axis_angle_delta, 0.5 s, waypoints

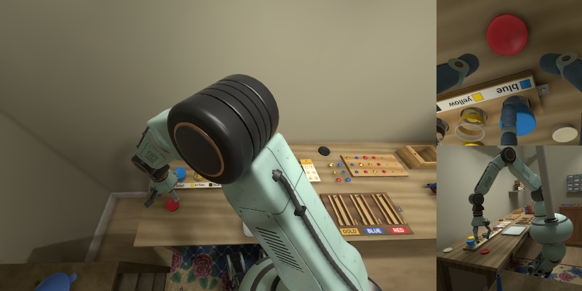R 331 368 90, 1 0 -100, 81 59 1, 68, tips 0 -42 147, 36 21 147, -36 21 147. Base. Camera 47 201 734, 61 -7 -79, -12 -99 0

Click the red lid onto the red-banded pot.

position: -2.3 0.7 -4.8; rotation: -0.02 0.04 -1.00 5.4; thumb: 0.0 0.0 0.0; index: 0.0 0.0 0.0; middle: 0.0 0.0 0.0
base: 0.0 0.0 0.0
